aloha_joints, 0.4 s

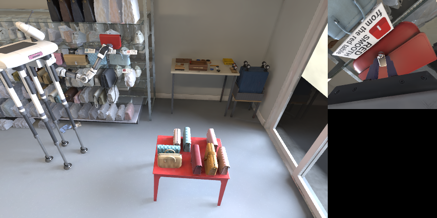R joints 77 67 -21 82 93 -71 -6, 720 -445 1305, 97 25 -2, -22 88 42, 21. Torso joints 671. Base. Camera -1049 -1788 1969, 75 29 -59, 36 -93 1
[1.337, 1.171, -0.372, 1.438, 1.625, -1.233, -0.108, 0.19, 0.671, 0.000, 0.000, 0.000]

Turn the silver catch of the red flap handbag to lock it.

[1.346, 1.169, -0.384, 1.453, 1.628, -1.218, -0.394, 0.12, 0.671, 0.000, 0.000, 0.000]
